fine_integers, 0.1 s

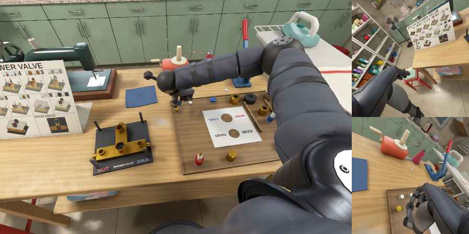R 554 -312 71, 0 0 -100, 46 -89 0, 9, tips 17 29 107, 18 62 108, 6 44 67, -10 42 60, -22 40 55. L 291 466 314, 0 0 -100, -98 -18 0, 96, tips 15 12 123, 21 -106 124, 4 -106 125, -13 -107 122, -28 -104 102. Base. Head -30 50. Camera 117 -38 591, 56 -32 -77, -50 -87 0
55447,-31224,7136,30494,7462,60,910,1731,2916,10699,1770,6232,10838,611,4421,6739,-978,4171,6036,-2179,3993,5457,29143,46603,31365,24144,-20062,-47,9600,1507,1205,12307,2109,-10567,12423,397,-10621,12530,-1254,-10688,12155,-2814,-10439,10221,0,0,0,-5246,8736

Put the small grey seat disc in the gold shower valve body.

55703,-26391,8225,30515,7474,35,581,1703,3030,10605,1871,5867,10611,611,4424,6755,-981,4175,6046,-2158,3992,5459,29123,46598,31354,24147,-20058,-47,9600,1504,1198,12309,2112,-10566,12424,395,-10619,12530,-1257,-10691,12154,-2816,-10437,10222,-1,-1,-4,-5242,8735
